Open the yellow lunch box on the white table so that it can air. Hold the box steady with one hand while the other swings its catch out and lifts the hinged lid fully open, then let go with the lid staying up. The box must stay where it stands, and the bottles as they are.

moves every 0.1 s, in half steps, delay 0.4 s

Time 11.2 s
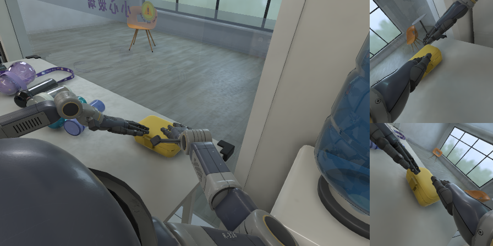C533 R504635408486596525485473595028t556604574i526640601m505653602r483645598l461623585e539587296 L462635407518598497423513438028t555396574i527359600m505347602r482355598l460377585e366604353

hold
R500498497
hold
L500496497
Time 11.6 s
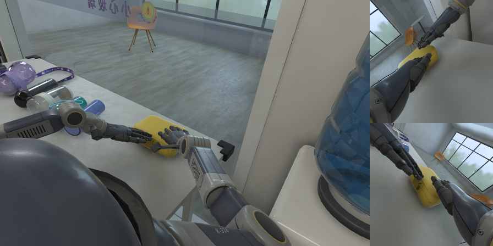C533 R502640411484595526482471594028t556604574i526640601m505653602r483645598l461623585e537587298 L463639407519598497422514439028t555396574i527359600m505347602r482355598l460377585e367605352

hold
hold
R500500497 L500500497
R500508497 L500504500
R499518496 L501508501
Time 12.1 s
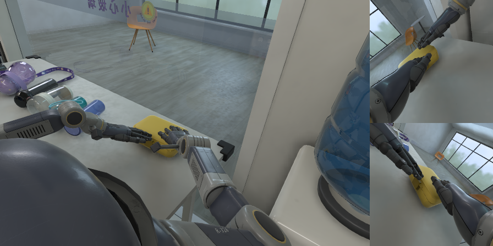C533 R503640411485595527482471594028t556604574i526640601m505653602r483645598l461623585e537587298 L463639406519598497422514439028t555396574i527359600m505347602r482355598l460377585e367605352

R497522497 L504510501
R500522497 L501512501
R500520497 L501516501
R500518497 L501518501
R499520496i500502497m499499502r499501499 L501520501
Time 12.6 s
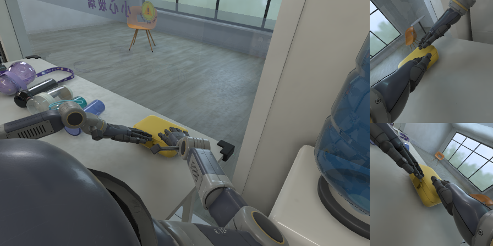C533 R502642410485595527482471594028t556604574i526640601m505653602r483645598l461623585e536588298 L464640407519598497422514439028t555396574i527359600m505347602r482355598l460377585e368605352

R499520496i500502497m499499502r499500499 L501522501
R500518497i500501497 L500526497m499501501
Ri501501498r499498502 L499528496m499502503
R497514497r499497503 L496524493
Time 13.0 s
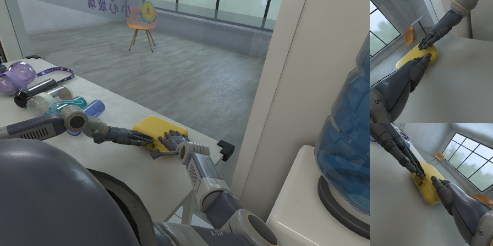C533 R503646411485595528482470594029t556604574i526642599m505654600r483646596l461623585e535590298 L464644407519598497422514439028t555396574i527359600m505347602r482355598l460377585e368606351

Ri501500498m500497504r499497503 L494518492m498504506r499504505
Ri501500497m500496504r499497503 L493514487m498507509r499507508
R499514496492498500500r499497502 L490510485m498509510r499508510
Ri501499498m499496504r499496503 L489504483m499509511r500509511
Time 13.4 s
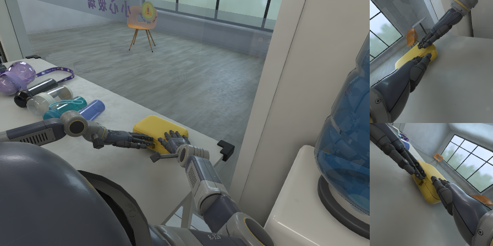C533 R502647411485594530482468593031t556604574i526644597m504656599r483647595l461623585e534591298 L464647407522598500422517439030t555396574i527359600m505342597r483351592l460377585e369607349

Ri500500499m499495506r499497502 L487502482m499509510r500508510
Ri500501500r499496502 L489510483496500504500m499508508r500507508
Rr499498500 L490518485501498501500
R499512496i500500502m500493508r499498500 L491526486504498499500m498504504
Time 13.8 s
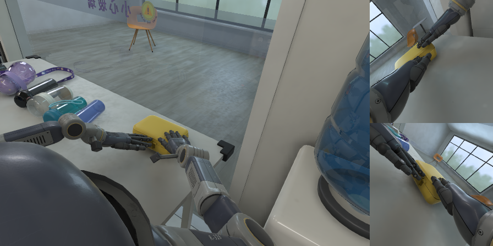C533 R503647411485594530482467593031t556604574i527643596m505655599r483647595l461623585e534591298 L463647406522598501423518439030t555396574i527359600m504342596r482351592l460377585e368608346

Rm500492509r499498500 L493530487507498496500m498503503r499502502e481494485
Ri499499503m500491510r499497502 L496530490508500494500r499498498e476486499
Rr499497503 L496528490507500496500m500497497r500496495e479484504
Rm500490511r500497504 L494522489506498497500m501495495r500495494e482488502
